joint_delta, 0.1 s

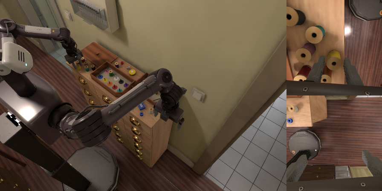R joints 7 140 -15 96 -78 49 91, 349 -528 279, 0 0 -100, 0 -100 0, 110. L joints 120 53 -131 107 -69 12 -142, 463 288 36, 0 0 -100, -98 20 0, 38. Torso joints 883. Base. Camera -35 -699 1087, 44 35 -83, 59 -81 -2

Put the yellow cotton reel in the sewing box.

R502500499501500499500500 L493499499499505495501500 B500500500
